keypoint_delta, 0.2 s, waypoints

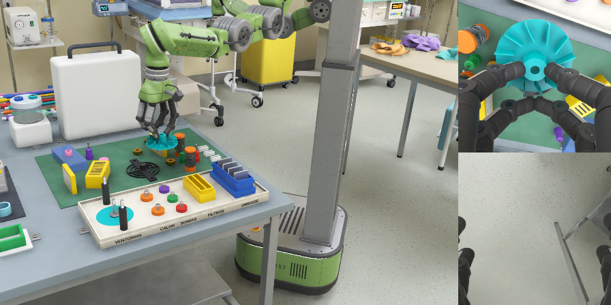R -35 533 2137, 0 100 0, -32 0 -95, 126, tips 18 -74 147, 18 74 147, -18 74 147, -18 -74 147. L -178 505 1192, -4 100 3, -69 0 -73, 16, tips 18 16 146, 18 -16 146, -18 -5 142, -18 6 142. Base. Camera 650, 1 43 90, 100 -3 0

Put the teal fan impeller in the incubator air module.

R500500501 L500499501511500511491500490t500480491i500527486m500516491r500484491 B500508500
